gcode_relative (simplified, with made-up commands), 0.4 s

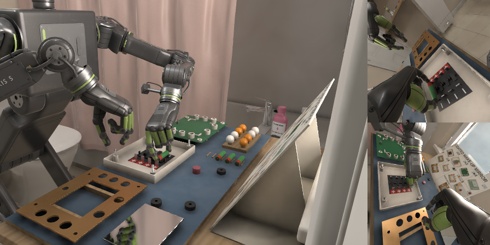R 443 -173 140, -1 0 -100, 71 70 -1, 9, tips 15 29 124, 16 64 125, 6 44 75, -10 40 66, -21 39 60. L 459 -2 46, 21 0 -98, 0 100 0, 31, tips 15 -16 125, 15 -79 126, 6 -45 63, -10 -42 56, -22 -41 51. Base. Camera 894 -661 423, -46 82 -34, 87 50 3

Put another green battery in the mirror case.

T1 G91 G1 X0.0 Y0.0 Z0.0 A0.0 B0.0 C0.0 S9.8
T2 G91 G1 X4.5 Y3.3 Z31.3 A0.0 B0.0 C0.0 S48.3
T2 M100 (thumb) -0.1 10.3 0.2
T2 M100 (index) -0.1 -9.1 0.0
T2 M100 (middle) 0.0 1.4 10.2
T2 M100 (ring) 0.2 0.7 7.8
T2 M100 (little) 0.6 1.9 6.0
